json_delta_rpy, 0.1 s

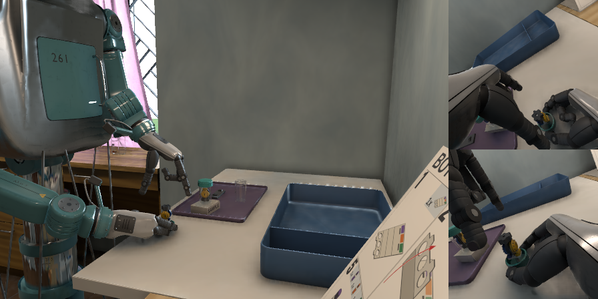R 385 -33 10, 19 89 -41, 98 -20 2, 21, tips 16 21 124, 15 70 125, 7 44 67. L 385 -26 96, 2 -10 -99, -98 -21 0, 66, tips 15 8 124, 15 -101 125, 6 -43 74. Base. Camera 754 -732 326, -30 94 -17, 95 30 0

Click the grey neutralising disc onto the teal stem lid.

{"right": {"grip": 0.06}, "left": {"position": {"x": -0.2, "y": 0.5, "z": -0.9}, "rotation": {"roll": -0.8, "pitch": -0.3, "yaw": 0.0}, "grip": 0.51, "index": {"index_x": 0.0, "index_y": 2.3, "index_z": -0.3}}}
